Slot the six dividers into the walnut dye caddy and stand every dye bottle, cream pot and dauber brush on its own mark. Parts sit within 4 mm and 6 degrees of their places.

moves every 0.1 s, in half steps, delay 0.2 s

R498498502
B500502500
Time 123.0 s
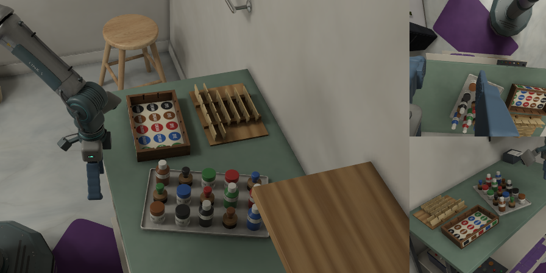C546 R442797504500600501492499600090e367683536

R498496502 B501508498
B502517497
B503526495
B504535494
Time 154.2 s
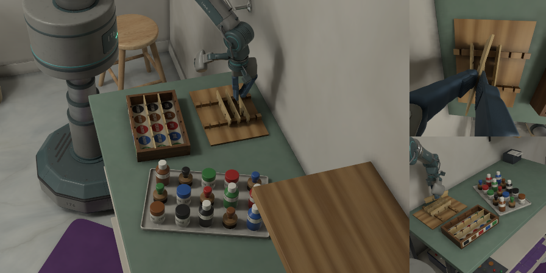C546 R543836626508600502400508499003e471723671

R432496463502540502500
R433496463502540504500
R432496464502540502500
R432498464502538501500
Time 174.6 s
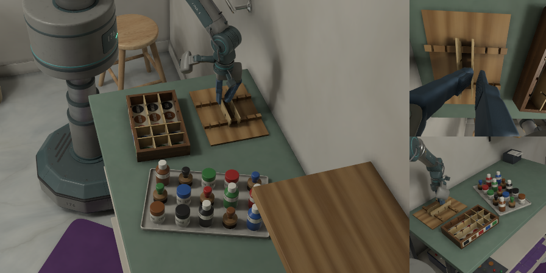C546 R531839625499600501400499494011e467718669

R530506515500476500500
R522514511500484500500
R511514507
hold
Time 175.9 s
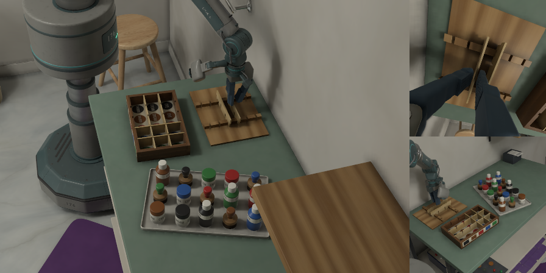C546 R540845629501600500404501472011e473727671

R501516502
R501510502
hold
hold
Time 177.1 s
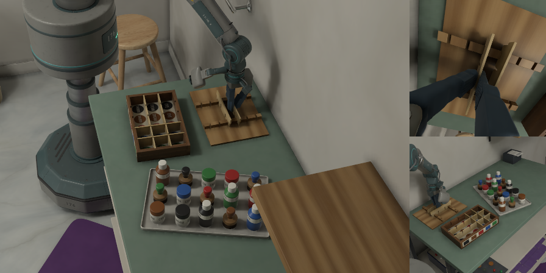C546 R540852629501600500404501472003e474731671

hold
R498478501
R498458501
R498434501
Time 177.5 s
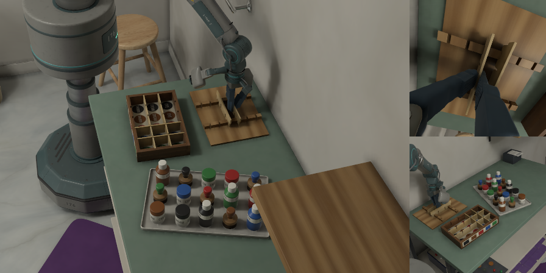C546 R540852629501600500404501471003e474731671

R493430504500504500500
R485440502500510500500
R472460502500518500500
R460480502502524501500
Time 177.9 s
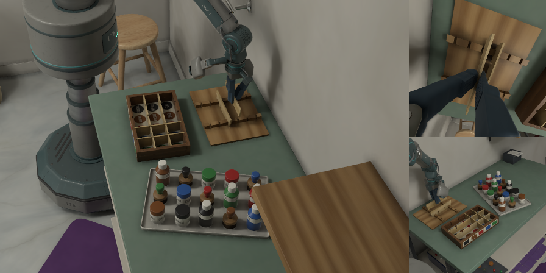C546 R540840629501600500404501473003e472724672

R451488501502532500500
R443494499502536500500
R439496500500538500500
R438496500500540500500
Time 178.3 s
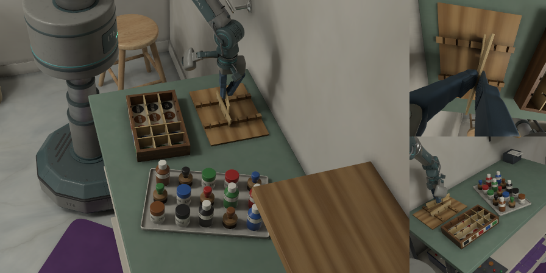C546 R532836629501600501400501491003e468716672

R438496500500540500500
R438496499502540500500
R439496501502540500500
R439498501502540500500
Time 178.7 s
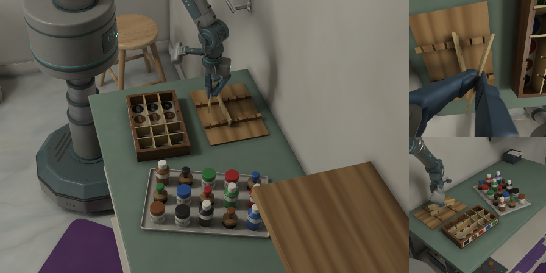C546 R520836628502600500402502519003e462709671

R440496501500540500500
R438496499502538499500
R438496499502538499500
R439498501502540499500
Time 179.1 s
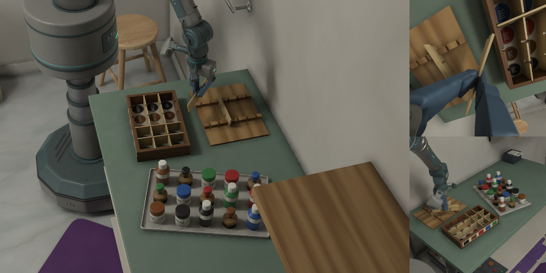C546 R508836628503600500411502546003e456703670

R439496500500540500500
R438496500503540500500
R439496499503540500500
R439498500503540500500
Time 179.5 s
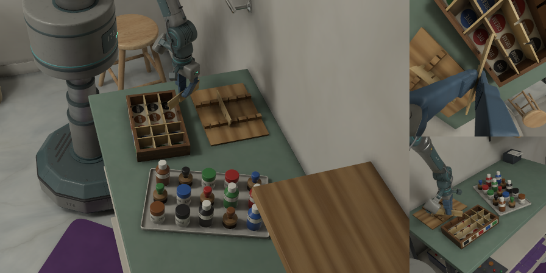C546 R496836627504600500427503568003e450698668

R439496499501538499500
R439496501501538498500
R440496501502540501500
R444498500502538501500
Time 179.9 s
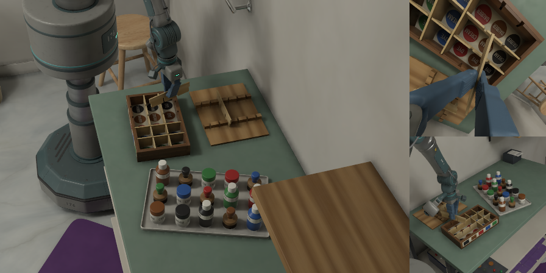C546 R484836627505600501448502586003e444694667

R449500500502532501500
R460506499502526501500
R468512500500520500500
R483512501
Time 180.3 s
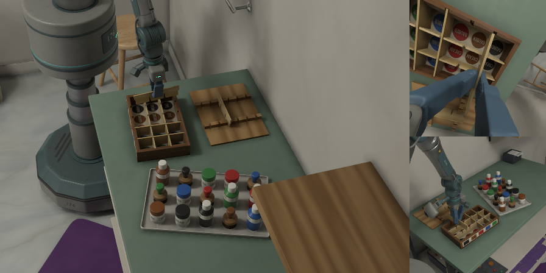C546 R473836626505600501471500596003e438691665

hold
R499498504500500502500
hold
R500496502500500500500
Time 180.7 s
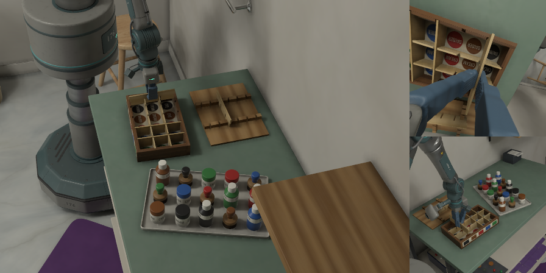C546 R470839626505600501478500597003e437692664

R500500502
R502506502504502499500
R503512503504502501500
R502516502
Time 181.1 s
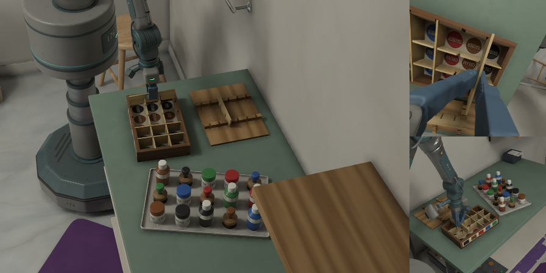C546 R470839626505600501478500598003e437692664

R500518502
R497520504
R500520502
R500518502
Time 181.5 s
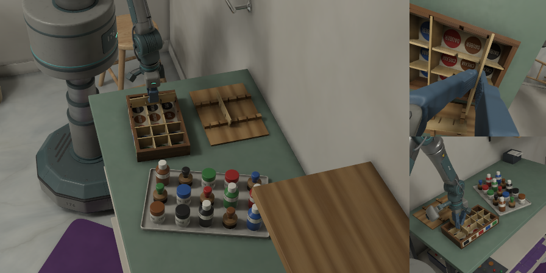C546 R471843626504600503479498598003e439695662

R498512502
R493508503
R493508503
R496510501499500504500
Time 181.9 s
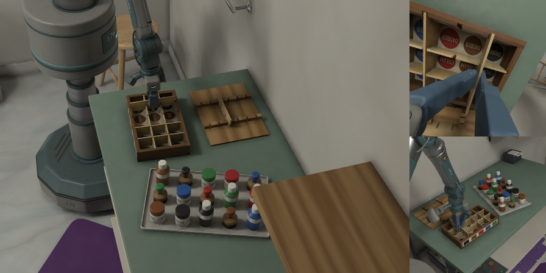C546 R471846626504600503479498598003e440698660

R498514502499500506500
R498516502498500508500
R500514502
R499514504
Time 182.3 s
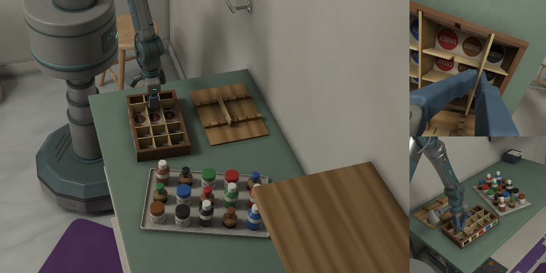C546 R470849626502600502479498598003e442700659

R500510502
hold
hold
R500498502500500500510
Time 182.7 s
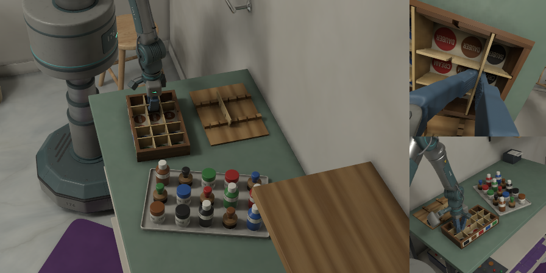C546 R470852626500600502479498598003e444702658

R500498502500500500505
R500496502
R500496502
hold
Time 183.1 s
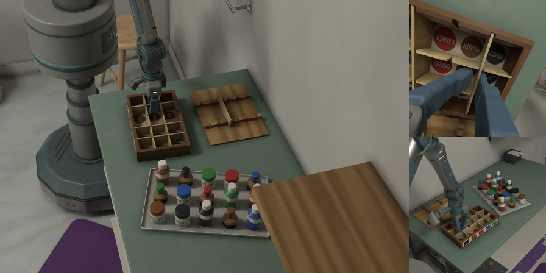C546 R470852626499600502479498598011e444702658

hold
R499492504
R499484506
R497466505
R499448504
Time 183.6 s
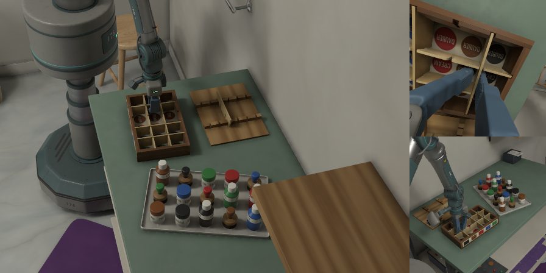C546 R471851626500600502479498598011e444702658

R504444501500496500500
R512452502500490500500
R522470503500482500500
R530484503500476500500
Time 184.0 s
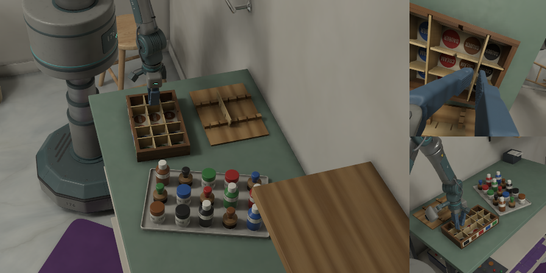C546 R471842626500600502477498597011e441696662

R539494502500468500500
R544498501500464500500
R548498503500462500500
R548498505500462500500
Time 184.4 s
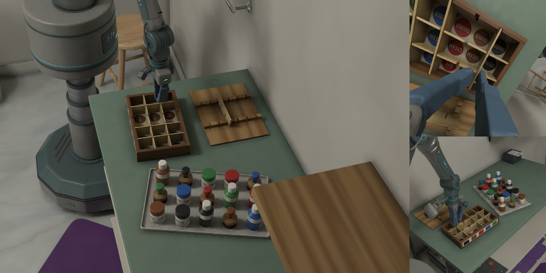C546 R478840627499600502460498592011e443695665

R550496504499460497500
R548498502499462497500
R548498503500462497500
R548496502498462499500
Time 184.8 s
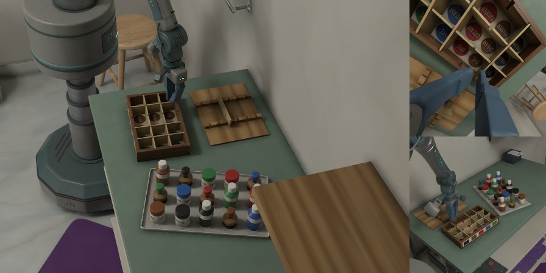C546 R488840627499600502437498577011e448698666

R548496502499462499500
R548496503499462499500
R548498503500462500500
R550496503499460498500
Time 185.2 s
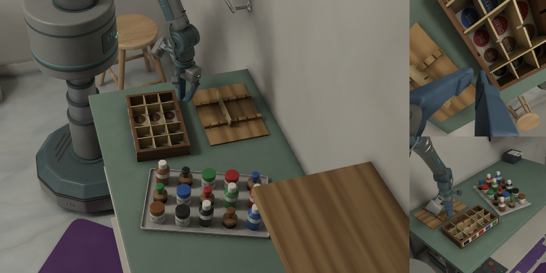C546 R498840627500600501418499558011e452701667

R550498503499462498500
R548496503499462498500
R548496502500462500500
R549498501500462500500
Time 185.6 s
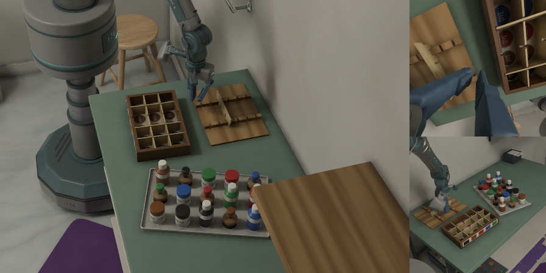C546 R508840627500600501406500534011e457705668

R550498502500462498500
R550498505498462498500
R549496504498462498500
R548496502498462498500
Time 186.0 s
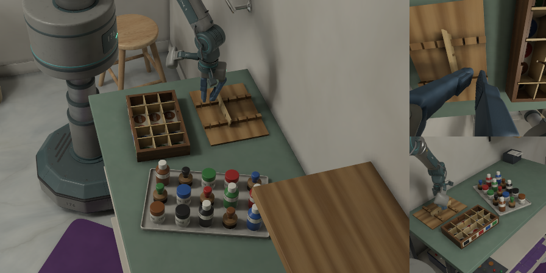C546 R518840627500600501400500507011e462710669

R544496501500464500500
R538498501500470500500
R528508502500476500500
R520516504500484498500
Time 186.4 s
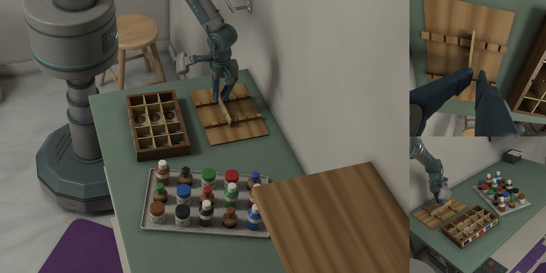C546 R528839627499600500402499481011e466715670

R510514502500492498500
hold
R499498502498500499500
R497496503
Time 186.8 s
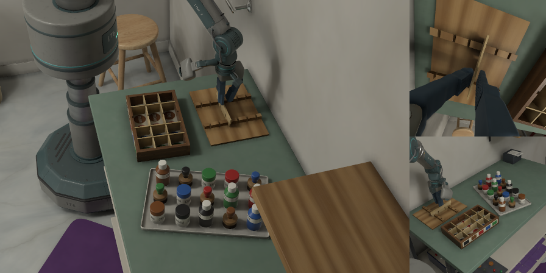C546 R532842627500600501404500472011e469720670

hold
hold
hold
R500506500501500498500
R501516498
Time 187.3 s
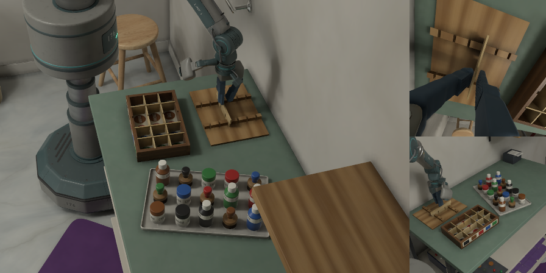C546 R531842627500600500404500472011e469719670

R499528498
R498530499
R499530502
R501524504
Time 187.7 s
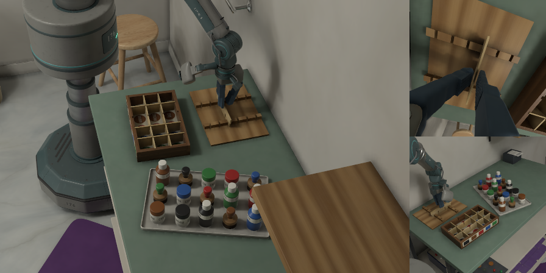C546 R532846627501600501404501472011e469722669

R503516505
R501510504
R501504502
hold
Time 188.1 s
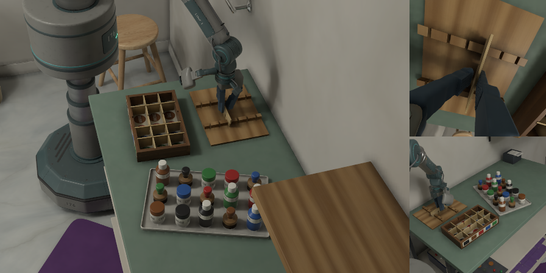C546 R532851627501600500404501472011e471726669

hold
hold
R498496501500500500489
hold
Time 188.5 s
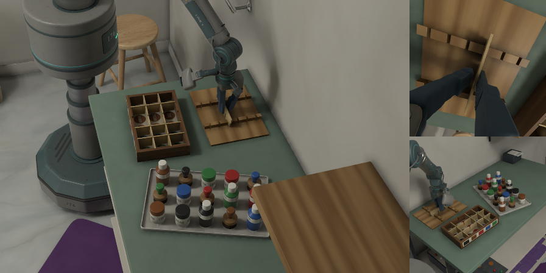C546 R532852627501600500404501472011e471727669

hold
hold
hold
hold
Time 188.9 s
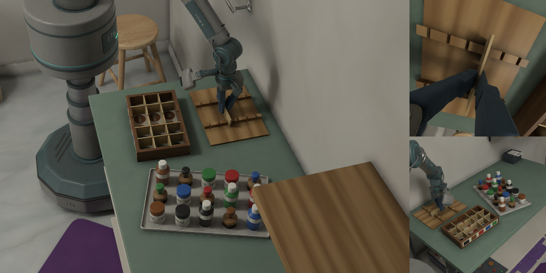C546 R532852627501600500404501472003e471727668

R499478504
R499458504
R497436503
R493432502500502500500
R488442499500510500500
R478464498500516500500
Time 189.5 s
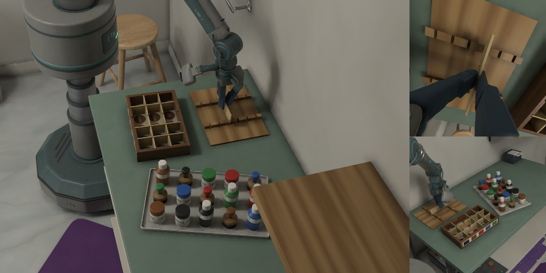C546 R532845627501600500404501472003e469722670

R466482495500526500500
R457492492500532500500
R451494491500536500500
R449496492502538500500
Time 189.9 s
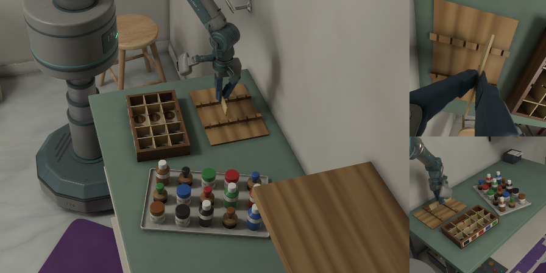C546 R528838626501600500402501482003e466715670

R448494493502540498500
R448494490500540498500
R447494490500540500500
R448494491502540500500
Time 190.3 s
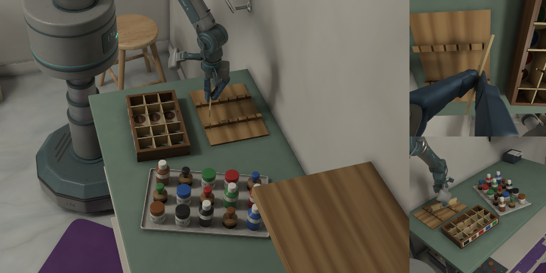C546 R519837624502600501400502509003e461710668

R449496491502540500500
R447496490502540499500
R448496491500538500500
R448496493500538500500
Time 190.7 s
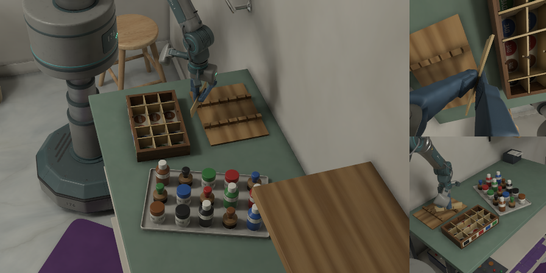C546 R509837621503600501407502536003e456705666

R448496492502540499500
R450496491502540499500
R449496490502540499500
R448496491503540500500
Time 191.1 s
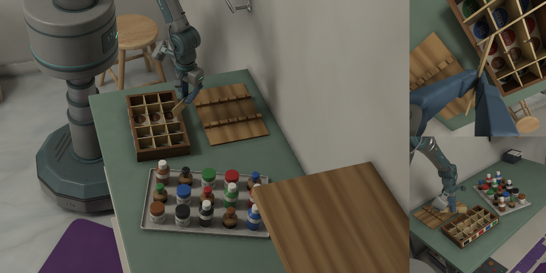C546 R498837619504600501420502560003e450702665

R446496491503540500500
R450496490503538500500
R449496491500540500500
R451496491500540500500
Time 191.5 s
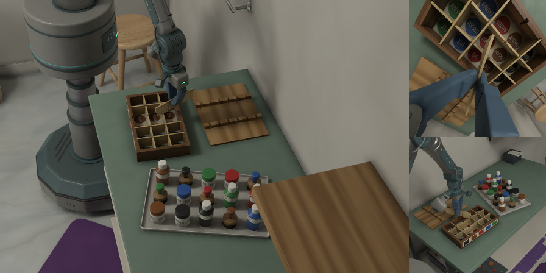C546 R488836617504600502440501580003e445699662

R451496493500536500500
R458498491502532501500
R464506494502526501500
R474514496502520501500
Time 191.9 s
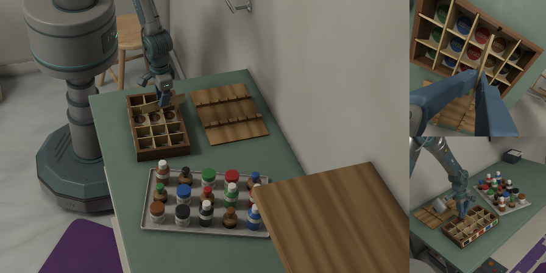C546 R479836614505600501464501593003e440696661

R485512500500512500500
hold
hold
hold
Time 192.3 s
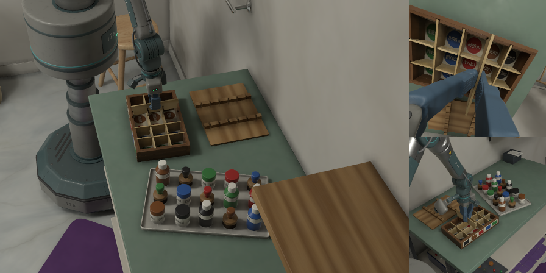C546 R473839613505600502478500598003e437697658

hold
R500504502502500500500
R500510502
R500516502502500500500
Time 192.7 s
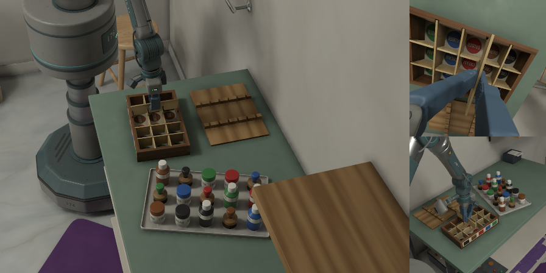C546 R473839613505600501478500598003e437697659

R500516502
R499518504
R497520504
R497520504
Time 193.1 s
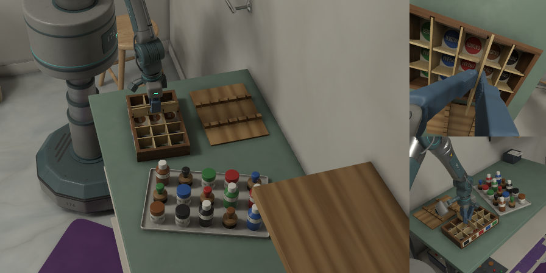C546 R473842613505600503478498598003e438700657

R498516502
R496510501
R494508501
R494508501500500502500
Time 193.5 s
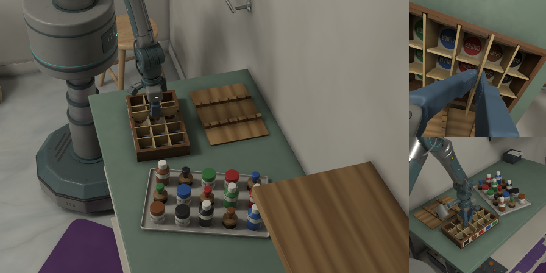C546 R473846613505600503478498598003e440702655

R498510502499500506500
R497514504499500506500
R499516504497500505500
R500514502
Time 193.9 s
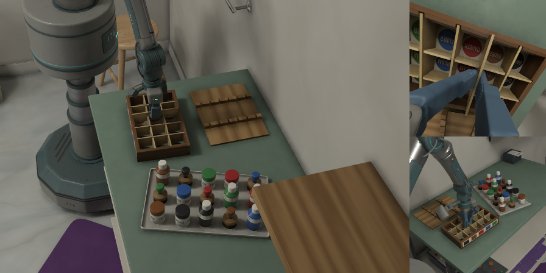C546 R473849613502600502478498598003e441704654

R500514502500500502500
hold
hold
hold
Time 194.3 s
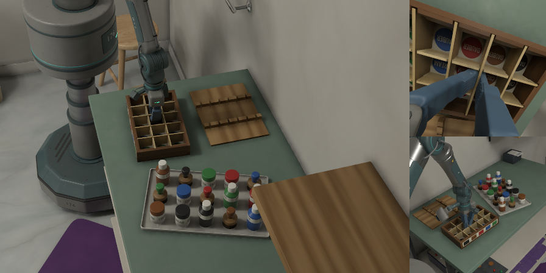C546 R473852613500600502478498598003e443707654

R499498504500500500510
R499496504500500500505
hold
hold
hold
